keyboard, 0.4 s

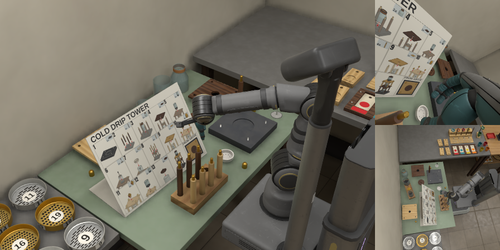R 41 1009 1197, 10 100 3, -4 -2 100, 34, tips 13 16 104, 20 62 105, 5 62 105. Base. Camera 1237, 0 63 77, 100 1 0

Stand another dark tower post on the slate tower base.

> a9 f22 s8 i1 q2 j4
